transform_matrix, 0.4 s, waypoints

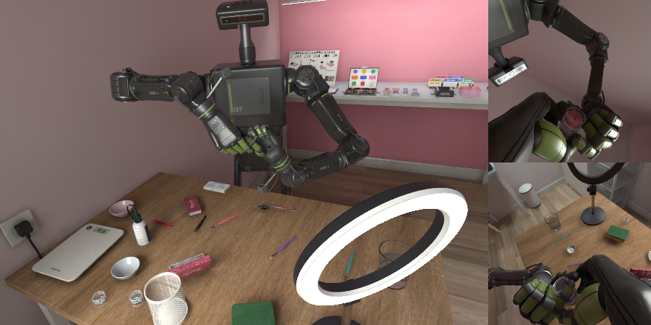R 442 20 300, -60 43 -67, 80 38 -46, 24, tips 13 18 125, 15 71 125, 6 43 74, -10 40 66, -21 39 60. L 457 22 336, 66 -35 67, 74 49 -47, 0, tips 21 -32 122, 18 -47 122, 6 -46 60, -10 -43 56, -22 -42 50. Base. Camera 1202 111 621, -89 -12 -45, -10 99 -8
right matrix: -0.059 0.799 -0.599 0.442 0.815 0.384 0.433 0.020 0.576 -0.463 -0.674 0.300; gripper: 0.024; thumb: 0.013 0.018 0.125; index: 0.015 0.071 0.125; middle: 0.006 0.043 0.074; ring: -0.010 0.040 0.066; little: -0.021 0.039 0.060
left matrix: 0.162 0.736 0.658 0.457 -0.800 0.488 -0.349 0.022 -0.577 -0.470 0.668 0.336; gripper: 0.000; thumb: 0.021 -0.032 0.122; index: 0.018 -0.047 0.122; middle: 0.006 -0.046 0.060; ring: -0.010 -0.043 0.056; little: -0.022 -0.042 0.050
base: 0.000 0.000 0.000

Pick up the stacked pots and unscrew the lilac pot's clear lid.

right matrix: -0.059 0.799 -0.599 0.441 0.813 0.386 0.436 0.024 0.580 -0.461 -0.672 0.302; gripper: 0.003; thumb: 0.015 0.027 0.125; index: 0.015 0.064 0.125; middle: 0.006 0.043 0.075; little: -0.022 0.039 0.059
left matrix: 0.169 0.737 0.654 0.456 -0.802 0.488 -0.343 0.022 -0.572 -0.467 0.674 0.335; thumb: 0.021 -0.069 0.104; index: 0.025 -0.016 0.101; middle: 0.006 -0.045 0.064; little: -0.022 -0.042 0.051
